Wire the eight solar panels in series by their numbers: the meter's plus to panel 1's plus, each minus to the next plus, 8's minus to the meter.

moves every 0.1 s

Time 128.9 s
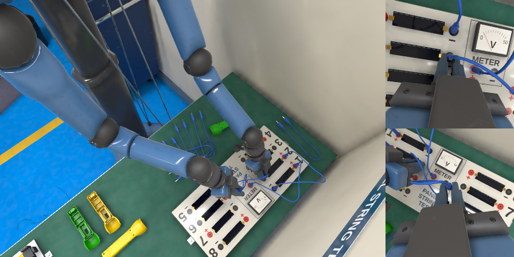C564 R542717292561579488484497401012e432669327 L573743312534586462427499432013e506659389

L498510501
L498511500502500502500
L499511499
hold
L499510500
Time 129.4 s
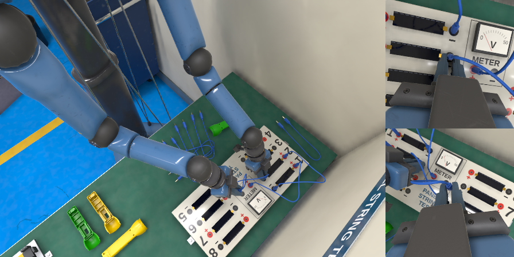C564 R542717293561579488484497401012e432669328 L573743312535586462427500432013e506659388

L499506500501500502500
L499501500500500501500
L499500499
L499500499
hold
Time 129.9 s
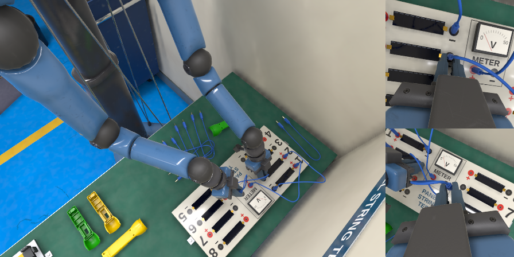C564 R543718292560579488484497401012e432669327 L573743312534586463427499432013e505660389

hold
hold
L499500499500500501515
hold
hold
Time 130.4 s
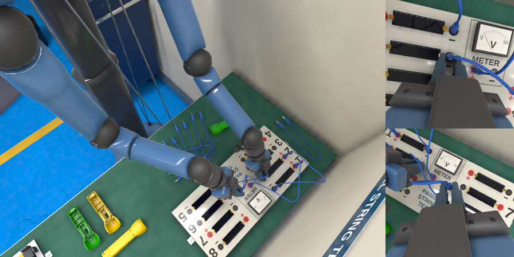C564 R543718292560579488484497401012e432669327 L573743312534586463427499432026e505660389

hold
L500498500
L497491504
L493481508
L488468514
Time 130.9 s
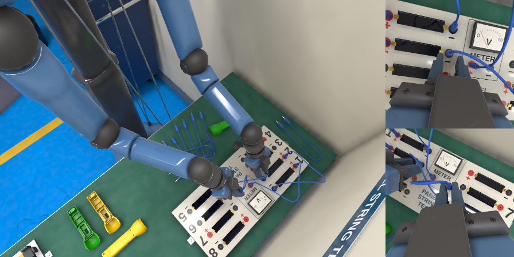C564 R543718292560579488484497401012e432669327 L571737314534586463427499432028e502662393

L484458518
R499499501 L481451522
R498499503 L481447524
R495497511500501501500 L488447527501501500500
R493494521499502503500 L497449531501502501500
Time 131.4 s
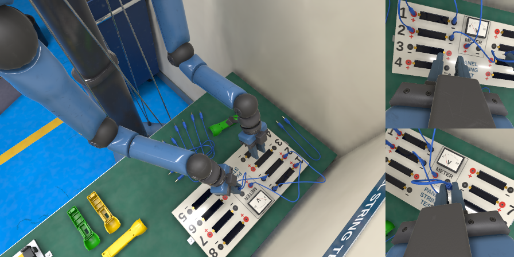C564 R541717295559579487483497402012e431669328 L563710327533587463426499432028e490669407

R494491534499504504500 L508451535501503502500
R497490546500506504500 L518454538500504501500
R506495552501507501500 L522457538500505500500
R516502551501506498500 L521461536500505500500
R525514540500504496500 L517469529500505499500
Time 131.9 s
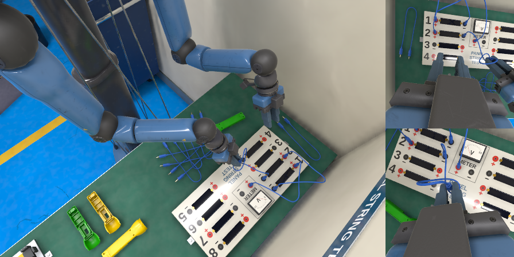C564 R545715320556580481472496404012e431669333 L572686347529587459421498439028e493669411

R531524526500502496500 L512479520
R533533509501501497500 L507489510501502499500
R532538496 L503495503
R526535491
R519526492
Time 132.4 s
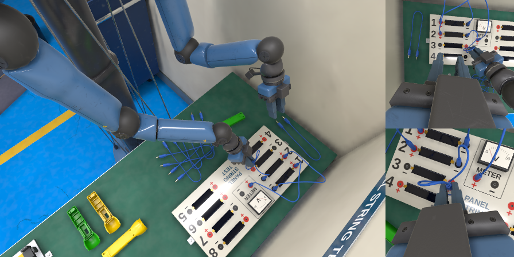C564 R561733323558579480471498404012e448665334 L574682351529587459419500441028e496668411

R512516495
R506507497
R501502498
hold
hold
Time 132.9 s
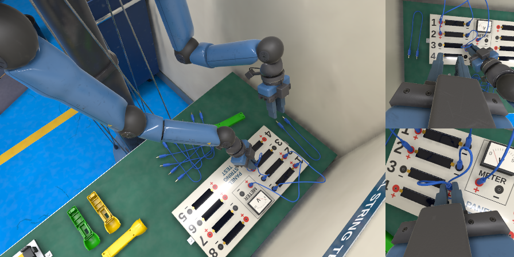C564 R563736322559579480471498404012e454662334 L574682351529587459419500441028e496668411

hold
hold
R500500500
R500502500500500499500
R500506500501500497500
R500507499502500497500
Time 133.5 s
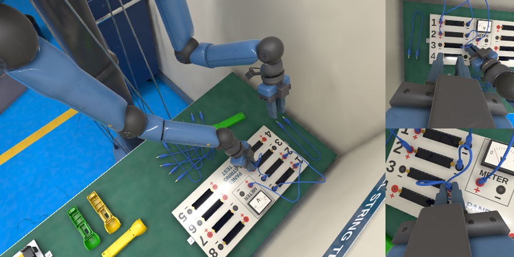C564 R563738322561577481471499404012e454662334 L574682351529587459419500441028e496668411

R500507499
R500507500
R500507501500500501500
R499508501
hold
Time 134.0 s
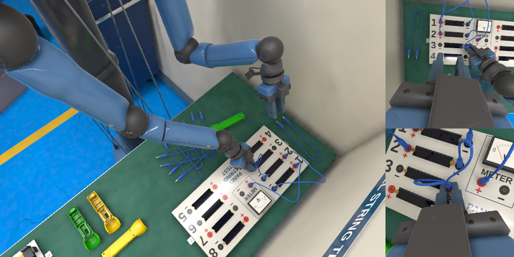C564 R564741322561577481471500404011e456661333 L574682351529587459419500441028e496668411

hold
R499508500
R500513500
R500512501
R500512501501500502500
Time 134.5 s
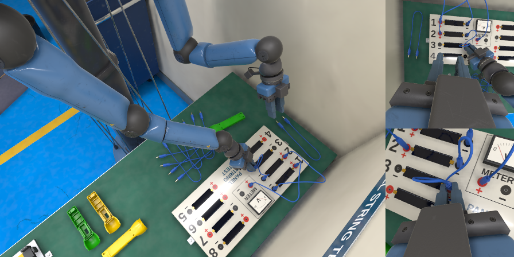C564 R564742321562576481470500404011e457660333 L573681351529586459419500441028e496668411

R499513501
R498513501
R498513500
R498513500501499504500
R499513500
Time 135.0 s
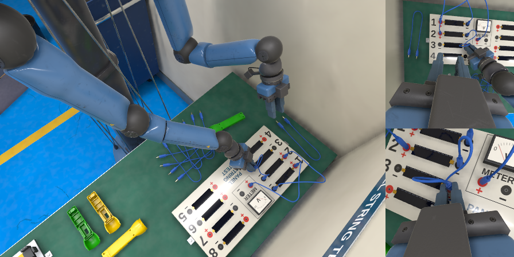C564 R564742321562576481471500404011e457660333 L573681351529586459419500441028e496668411

R499512501
R499508501501500502500
R499504501
R500503501
hold
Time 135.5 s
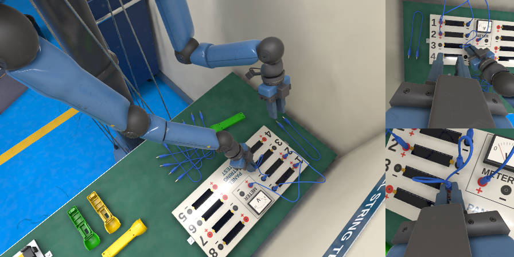C564 R564742321561577481471500404011e456661334 L574682351529587459419500441028e496668411

hold
hold
R500503501500500500511
hold
R500503501501499501500
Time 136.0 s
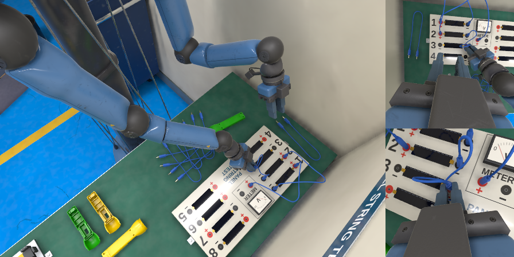C564 R564742321562576481471500404011e456661334 L574682351529587459419500441028e496668411

hold
R500502500
hold
R500499500500500501500
R499495500501501504500
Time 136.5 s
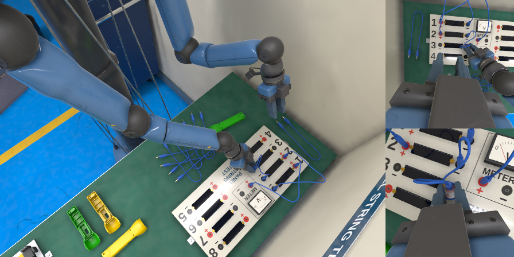C564 R564742322560578482471500404022e457661333 L574682351529587459419500441028e496668411

R499489500502500508500
R499487501503500510500
R498488501503500510500
R499492501502500506500
hold
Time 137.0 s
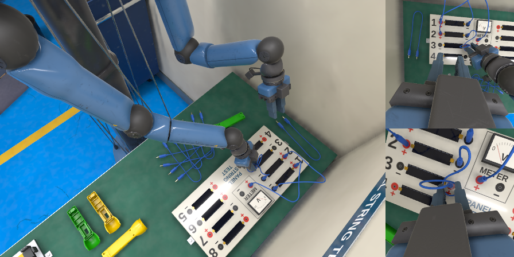C564 R563737322549586485471500404022e459659333 L574682351529587459419500441028e496668411

hold
R499500500500500500478
hold
hold
hold
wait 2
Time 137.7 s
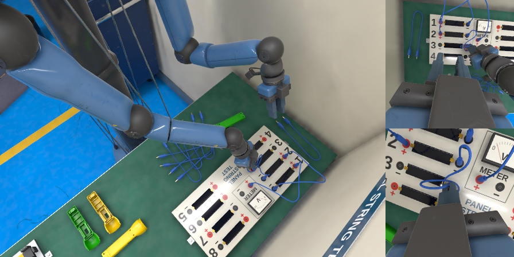C564 R563737322548586485471500404002e459659333 L574682351529587459419500441028e496668411

R500500500
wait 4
R501500499
hold
hold
hold
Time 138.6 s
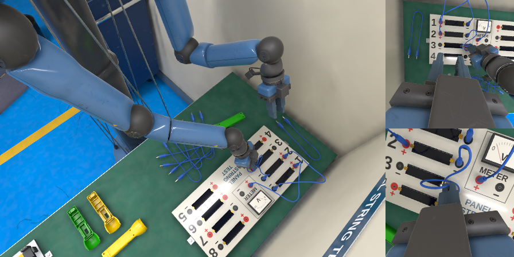C564 R563737322548586485471500404002e460659333 L574682351529587459419500441028e496668411

R500505500500500501500
R499510500500500502500
R499512500
R499515500501500502500
R498517500
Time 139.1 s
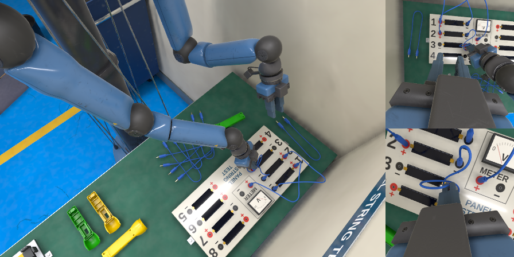C564 R563738322549586485471500404002e462658333 L573681351530586459419500441028e496668411

R497518500501500504500
R497518499
R499515498
R499515499
R498515500
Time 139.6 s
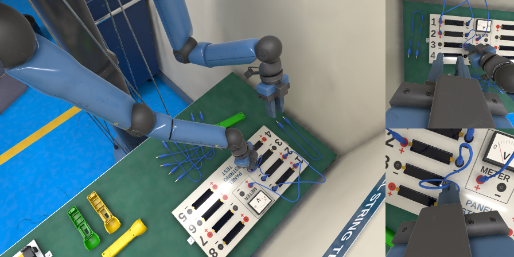C564 R563739322548586485471499404002e462658333 L573681352530586459419500441028e496668411

hold
R499514499
R499506499501500502500
R500499499501500501500
R500497499
